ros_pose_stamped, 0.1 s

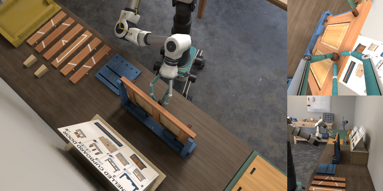R 652 93 1107, 63 0 -78, 72 -37 59, 35, tips 0 -14 199, 25 14 199, -25 14 200. Base. Camera 1041 252 2255, -31 -20 -93, -37 93 -8
pose: {position: {x: 0.6518, y: 0.0927, z: 1.1067}, orientation: {x: 0.779, y: 0.531, z: 0.275, w: 0.190}}
gripper: {position: 0.0349}
thumb: {thumb_x: 0.0000, thumb_y: -0.0141, thumb_z: 0.1993}
index: {index_x: 0.0247, index_y: 0.0143, index_z: 0.1993}
middle: {middle_x: -0.0252, middle_y: 0.0141, middle_z: 0.1995}
base: {forward: 0.0000, left: 0.0000, turn_left: 0.000}

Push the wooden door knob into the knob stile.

pose: {position: {x: 0.6525, y: 0.0928, z: 1.1065}, orientation: {x: 0.779, y: 0.530, z: 0.276, w: 0.189}}
gripper: {position: 0.0335}
thumb: {thumb_x: 0.0000, thumb_y: -0.0112, thumb_z: 0.2006}
index: {index_x: 0.0250, index_y: 0.0146, index_z: 0.1993}
middle: {middle_x: -0.0252, middle_y: 0.0138, middle_z: 0.1997}
